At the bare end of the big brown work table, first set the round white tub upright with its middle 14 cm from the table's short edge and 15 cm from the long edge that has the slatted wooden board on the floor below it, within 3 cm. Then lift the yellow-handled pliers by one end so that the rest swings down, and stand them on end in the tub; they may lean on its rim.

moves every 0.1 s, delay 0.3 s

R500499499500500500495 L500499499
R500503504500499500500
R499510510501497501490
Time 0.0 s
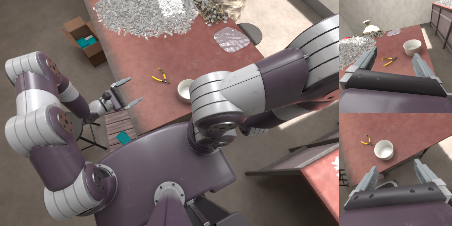C568 R554655324491574567599502511094e553543284 L461665346577517561550543425094e416587311

R499519519501495502500
R498526527502492502490e532528531
R498530532502491503500
R498533534502491503489
R497534535502490503500
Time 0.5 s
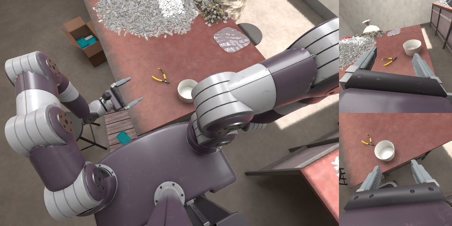C568 R554660331486573567599504517069e558548289 L461665346577517561550543425094e416587311

R497534534502490503490
R496533533502491503500
R494533533502492502491
R492532532502494501500
R489530529502497501497
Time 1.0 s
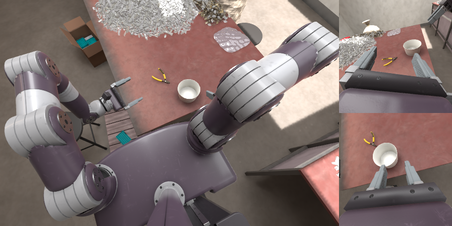C568 R553678349469570564593510535048e571567310 L461665346577517561550543425094e416586311

R489523522501499500500
R491516515
R495508507
R498503502
hold
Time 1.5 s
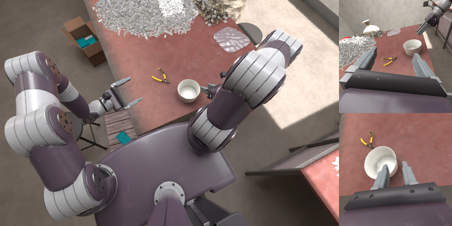C568 R548694364462568563590511543036e570585326 L461665346577517561550543425094e416586310

hold
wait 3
R499498498
hold
hold
R499500500
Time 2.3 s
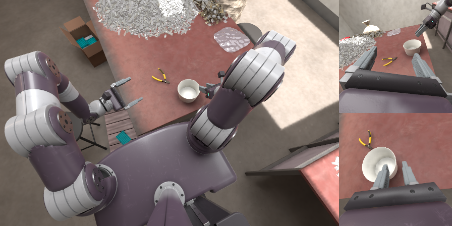C568 R547696366462568563590511542036e569588328 L461665346577517561550543425094e416586311

R496506505
R492513511500500500497
R489521518
R487524522
R488521518
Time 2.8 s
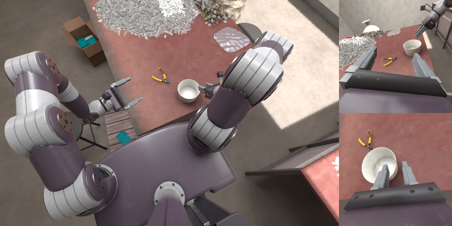C568 R546698368462568563590511542036e568589329 L461664346577517561550543425094e416586311

R491514512
R495506506
hold
R500499499
R500499499501501500481
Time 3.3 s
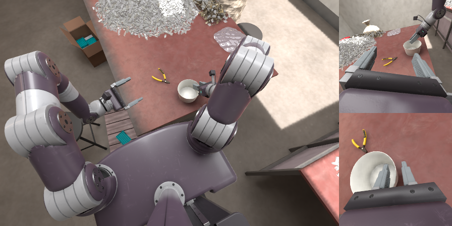C568 R541708377462568563590511542033e562600337 L461665346577517561550543425094e416586310

hold
R500499499500500500500
hold
hold
hold
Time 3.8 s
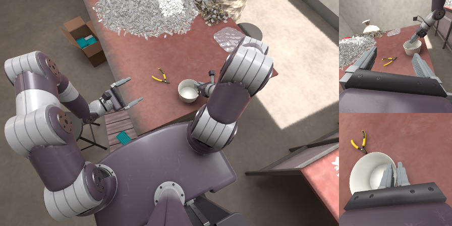C568 R540708377463567564590511542014e561601337 L461665346577517561550543425094e416586311

R499499499500500500495
R499499500
R499499500500500500497
hold
hold
hold
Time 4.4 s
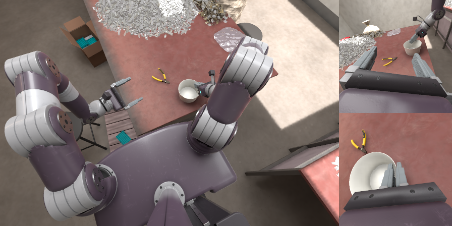C568 R540708377463568563590511542010e561601337 L461665346577517561550543425094e416586311

R499489499
R496478498501499499500
R482474495501496499500
R465477492500492500500
R452486490500489501500
R446494488500488501500
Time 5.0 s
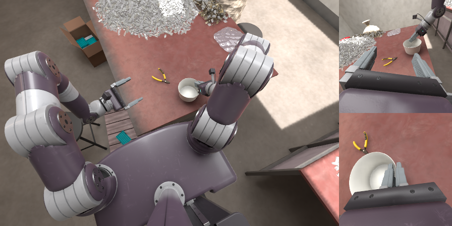C568 R540704377463568563590510542009e560596337 L461665346577517561550543425094e415586310

R444498487500488500500e461500502 Le500500501
R443499486500487500500e458501494 Le500500502
R443499486500487501500
R444498486500487501500
R444499486500487501500
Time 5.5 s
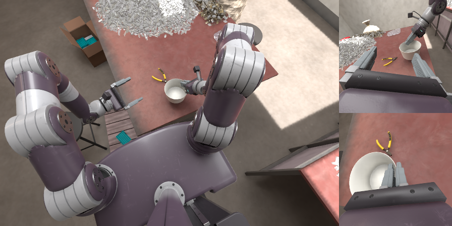C568 R519698373454568557583510556009e544590339 L461665346577517561550543425094e416586311

R446501486500488501500
R460513489500491501500
R476524493500494500500
R490524496
R498518497
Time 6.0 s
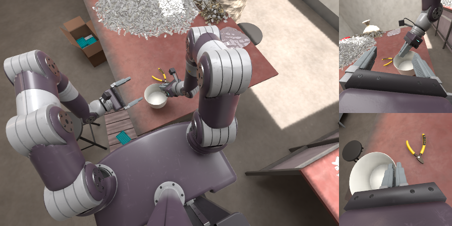C568 R487698366441568544567510574009e522590337 L462664346577517561550543425094e416586311

R501509498500499501500
Re504505485
R500500499e503502485 Le500500501
hold
hold
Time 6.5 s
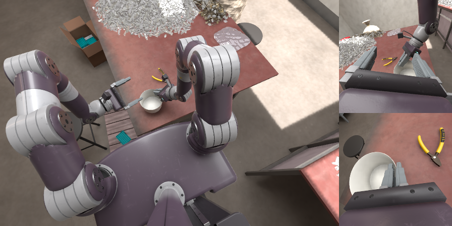C568 R481708364439568540562510578009e518600338 L462664346577517561550543425094e416586311

hold
R500499500
hold
R500500499
hold
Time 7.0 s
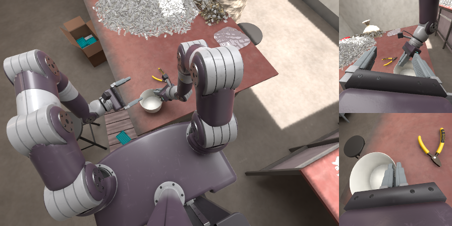C568 R481708365438568540562510578009e519600335 L461664346577517561550543425094e416586311

R500501499500500500536
hold
hold
hold
hold
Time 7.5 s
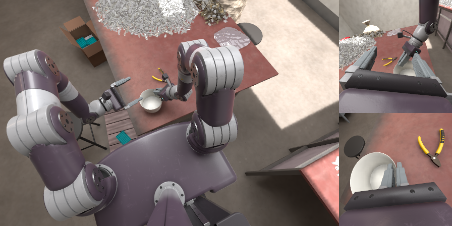C568 R481707365438568540562510578011e519600335 L461664346577517561550543425094e416586311

hold
R500489499
R500478500501500500505
R500467507501501500500
R500463517501502500516
R500473534503504499500
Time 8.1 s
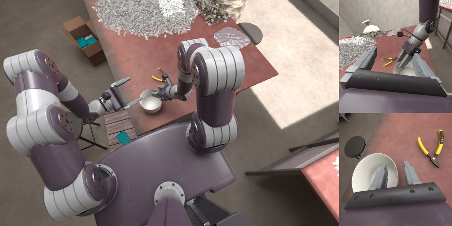C568 R481705365438568540562510578044e519599334 L462664346577517561550543425094e416586311

R500490548504505499516
R500498556505506499500
R500501555505506499512
R499510551505506499500
R498521544505505499500
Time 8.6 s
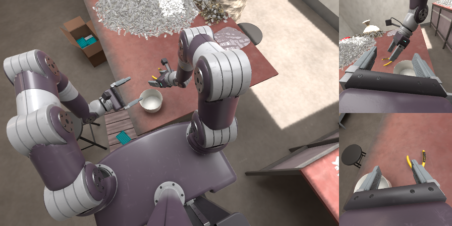C568 R481693382442566547567506574080e519588335 L461664346577517561550543425094e416586312

R497532531504504499500
R496538518
R496532507
R498523502
R499511500
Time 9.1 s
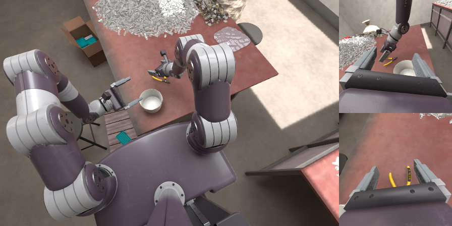C568 R480702403446563556572500569092e517603343 L462664346577517561550543425094e416586311

R500503499
hold
hold
hold
R500501501
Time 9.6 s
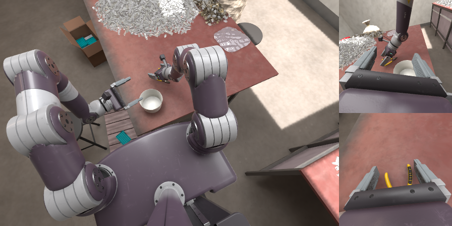C568 R479713406447563557573499568092e516614344 L462664346577517561550543425094e416586311

R500503502500501501500
R500503502
R500504501
R500504500
R500505499
R500504499
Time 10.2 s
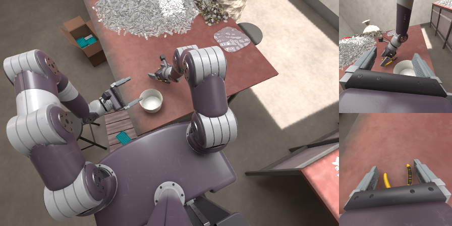C568 R479714407447563557574500568092e516615344 L462664346577517561550543425094e416586311

R500504499
R500504498
R500503499
R500501499
R500501499
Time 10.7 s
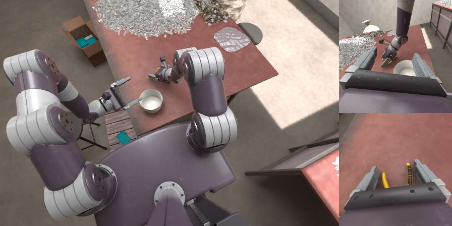C568 R478717407447563557574500568092e516618345 L462664346577517561550543425094e416586311

R500502499
R500499499
hold
hold
hold
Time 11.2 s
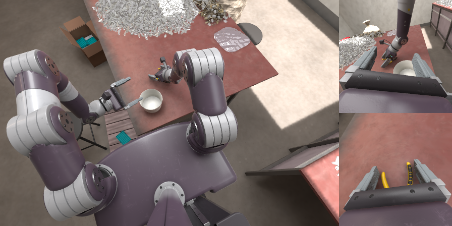C568 R478718407447562558574500568092e516620345 L461664346577517561550543425094e416586312

hold
hold
hold
R500499499500500500497
hold
R500499499500500500497
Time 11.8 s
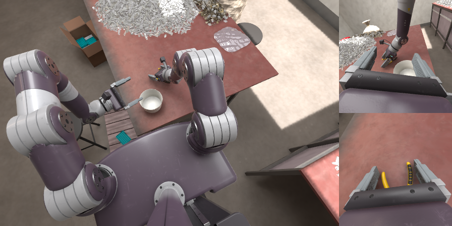C568 R478718407447563557574500568092e516619345 L462664346577517561550543425094e416586311

hold
R500498500500500500497
hold
R500499499500500500497
hold
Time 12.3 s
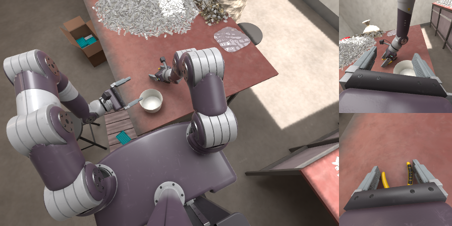C568 R478718407447563557574500568083e516619345 L462664346577517561550543425094e416586311

R500499499500500500497
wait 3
R501489497
R503478495
R505467495
R505462494
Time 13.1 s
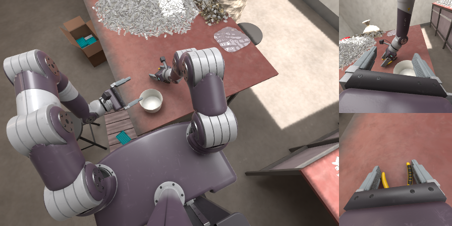C568 R478718407447563557574500568081e516619345 L462664346577517561550543425094e416586311

R506458494
R506456493
R506454493
R506455493
R506455491
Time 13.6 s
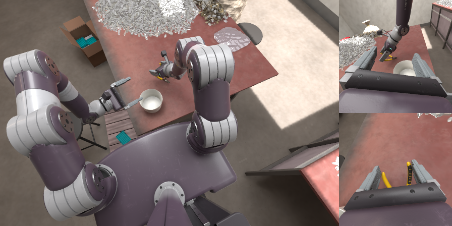C568 R481702404448563557574500567081e518603342 L462664346577517561550543425094e416586311

R506455489499499500500
R504459481498497501500
R502466472497495501500
R499478462496492502500
R497489456495490502500
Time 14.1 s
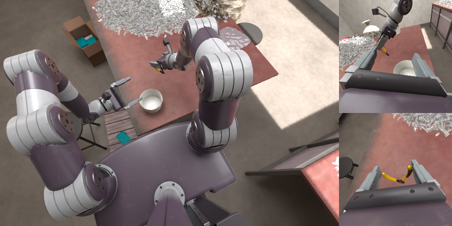C568 R485678400448563557574500568081e521581335 L462664346577517561550543425094e416586311

R496496453495490502500
R496498452495490503500
R496499450494489503500
R496499450494489503500
R496499452494490502500
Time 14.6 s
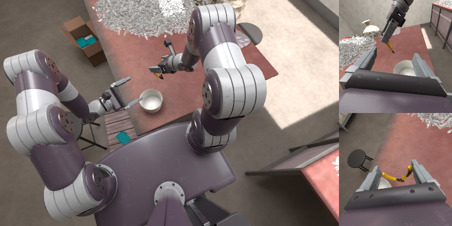C568 R484669380439566545564507576081e524568327 L461664346577517561550543425094e416586311

R496499455494491502500
R496499463495492502500
R497499473497494502500
R499499485
hold
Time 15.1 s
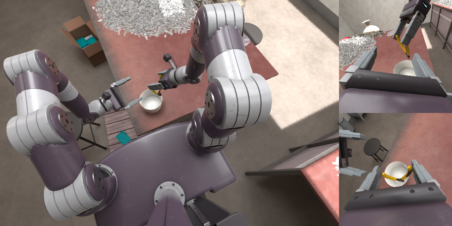C568 R482669355431567527550517585081e526564322 L461664346577517561550543425094e416586311

hold
R500499499499499500500
hold
hold
R493502503
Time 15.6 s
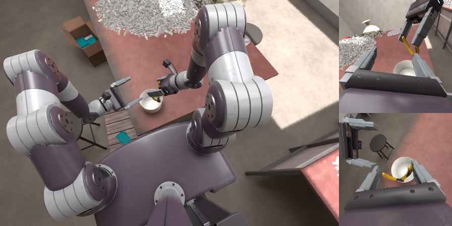C568 R482669348428566522545520587081e526563321 L461664346577517561550543425094e416586311

R484506507
R474510512
R468513515
R466517516
R467520515
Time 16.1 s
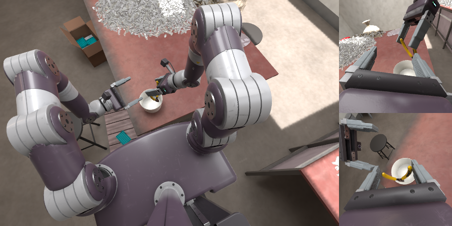C568 R478670350428567520544521587081e523565323 L461664346577517561550543425094e416586311

R477526511
R489530505
R497526501
R499518499
R500509499
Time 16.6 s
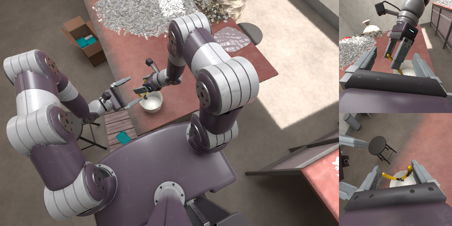C568 R462681358428567520544521587081e512576329 L462664346577517561550543425094e416586311

hold
hold
hold
R502500499
R503500499
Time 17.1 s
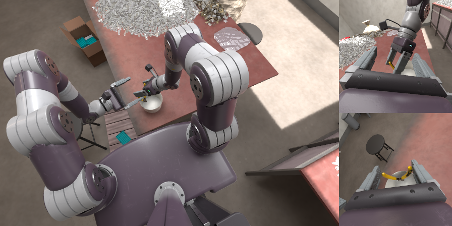C568 R461689359428566520544521587081e510584331 L462664346577517561550543425094e416586311

R502501500
R501502499
R500502499
R500502499
R501502499
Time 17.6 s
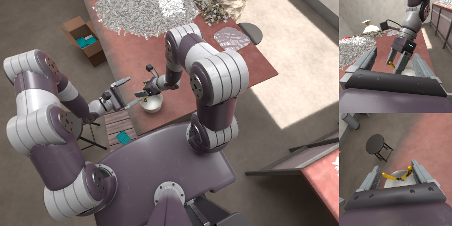C568 R462690359428567520544521587081e510585332 L462664346577517561550543425094e416586311

R501502499
R501499499
hold
R500499499
hold
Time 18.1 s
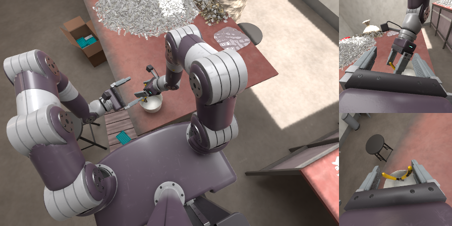C568 R462691359428566520544521587081e510586332 L462664346577517561550543425094e416586311

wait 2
R500500499
R499501500
R497501501
R495502501
hold
R499501499
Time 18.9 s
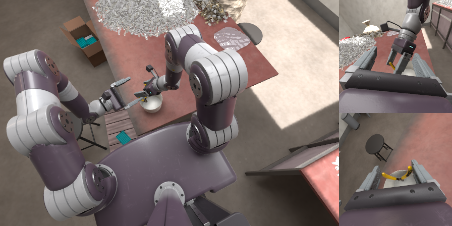C568 R462691359428566520544521587081e510586332 L462664346577517561550543425094e416586311

hold
hold
R501499499
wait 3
R500499499500500500513
hold
